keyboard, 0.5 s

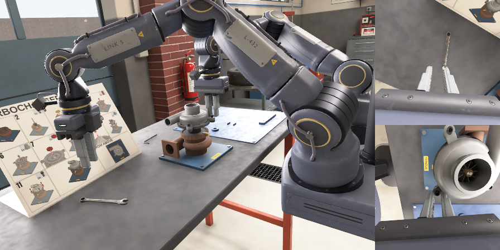R 63 257 877, 0 100 0, -84 0 54, 14. L -263 256 579, 0 100 1, 21 -1 98, 22. Base. Camera 394, -3 32 95, 100 10 0

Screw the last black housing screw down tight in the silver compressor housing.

R> d3 s5 e44 x7
